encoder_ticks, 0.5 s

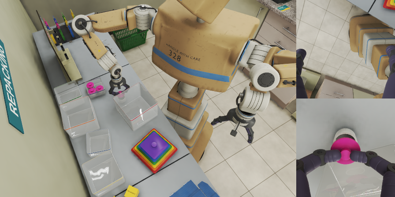R joints 91 55 -124 129 -63 -20 20, 246 -331 887, 0 0 -100, -75 66 0, 12, tips 0 -15 130, 0 14 130. L joints 146 44 -123 128 -73 35 -102, 300 298 1152, 0 0 -100, 0 -100 0, 126, tips 0 75 146, 0 -74 147. Torso joints 586. Base. Camera 756 227 1925, -45 -32 -83, -53 85 -4
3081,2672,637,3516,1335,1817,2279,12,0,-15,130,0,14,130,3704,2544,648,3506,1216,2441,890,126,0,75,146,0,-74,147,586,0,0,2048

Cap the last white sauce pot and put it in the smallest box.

3061,2668,635,3498,1350,1807,2262,0,0,-8,126,0,2,123,3704,2544,648,3506,1216,2441,890,126,0,75,146,0,-74,147,586,0,0,2048
